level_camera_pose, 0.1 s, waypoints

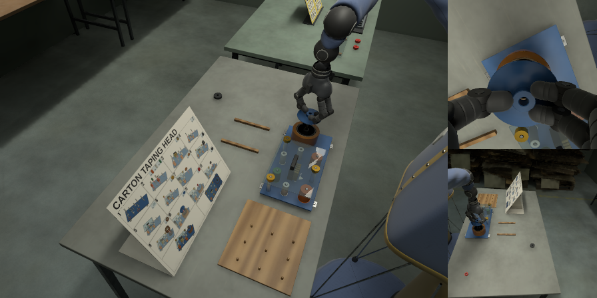R 323 760 897, 0 100 -1, 60 -1 -80, 18, tips 0 -22 158, 15 18 160, -15 19 160. Base. Camera 903, 0 73 69, 100 0 0
R581690474500600499560499420018t500500500i500500500m500500500 B500500500

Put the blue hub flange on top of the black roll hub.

R581692474500600499560499420004t500504498i500496498m500495498 B500501500
